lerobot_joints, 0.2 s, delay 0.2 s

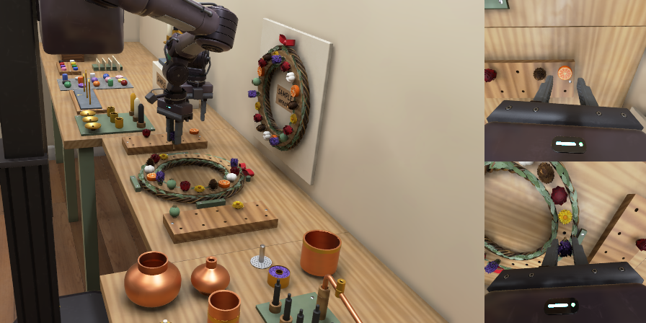R joints 68 -12 -110 75 -70 -17 151, 316 129 84, 0 0 -100, -46 89 0, 24. L joints 74 56 -109 93 -58 -11 31, 436 305 86, 0 0 -100, 100 -8 0, 44. Torso joints 857. Base. Camera -73 -1307 664, 37 84 -40, 93 -37 7
{"right_j1.pos": 68.3, "right_j2.pos": -12.4, "right_j3.pos": -109.8, "right_j4.pos": 75.4, "right_j5.pos": -70.3, "right_j6.pos": -16.9, "right_j7.pos": 151.2, "right_grip.pos": 21, "left_j1.pos": 74.3, "left_j2.pos": 55.8, "left_j3.pos": -108.8, "left_j4.pos": 93.2, "left_j5.pos": -58.2, "left_j6.pos": -10.7, "left_j7.pos": 31.4, "left_grip.pos": 40, "t1.pos": 856.7, "forward.pos": 0.0, "left.pos": 0.0, "turn_left.pos": 0.0}

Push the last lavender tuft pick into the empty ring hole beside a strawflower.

{"right_j1.pos": 67.3, "right_j2.pos": -12.4, "right_j3.pos": -110.5, "right_j4.pos": 74.3, "right_j5.pos": -69.1, "right_j6.pos": -17.4, "right_j7.pos": 150.5, "right_grip.pos": 0, "left_j1.pos": 74.3, "left_j2.pos": 55.9, "left_j3.pos": -108.8, "left_j4.pos": 93.2, "left_j5.pos": -58.2, "left_j6.pos": -10.6, "left_j7.pos": 31.3, "left_grip.pos": 40, "t1.pos": 856.8, "forward.pos": -0.1, "left.pos": 0.1, "turn_left.pos": 0.0}
